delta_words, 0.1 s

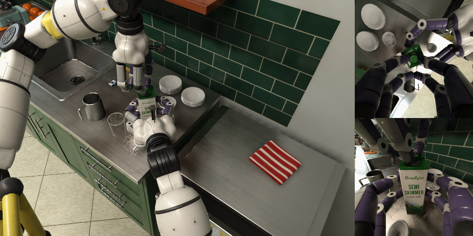R -110 766 749, -24 26 94, 97 0 25, 59, tips 30 -42 234, 29 43 234, -29 43 234, -29 -42 234. L -140 665 764, 0 100 0, -20 0 -98, 21, tips 29 23 235, 29 -23 234, -29 -10 230, -29 11 230. Camera 910, 1 74 67, 100 -2 0

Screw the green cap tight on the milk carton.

R near 1 tipaway 0 close 15t500529491i500459485m500459486r500539486 L right 5 away 11 cw 23 close 15t500481492i500528488m500513494r500488495
